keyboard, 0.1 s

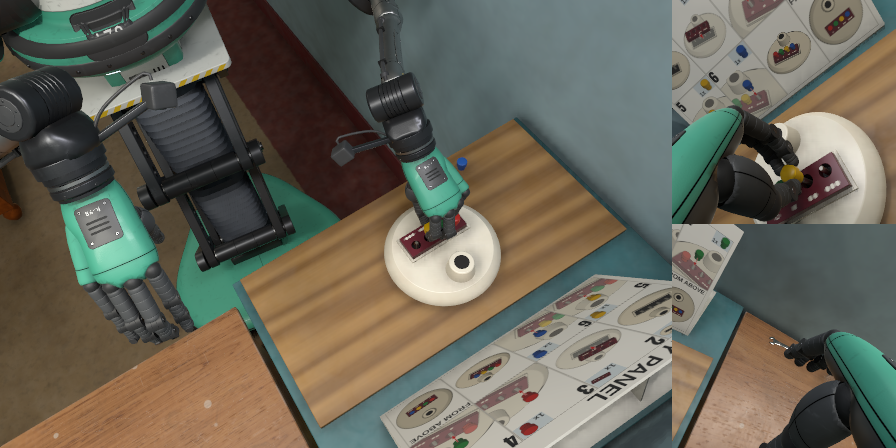R -256 522 223, 0 100 0, 38 0 -93, 96, tips 15 -12 123, 21 106 124, 4 106 125, -13 107 122, -28 104 102. L 51 766 397, 1 100 -2, -51 2 86, 9, tips 15 -35 124, 24 -60 125, 7 -59 125, -10 -43 56, -22 -42 51. Base. Camera 863, -11 88 47, 99 13 0

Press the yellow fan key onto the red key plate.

L> f2 x9
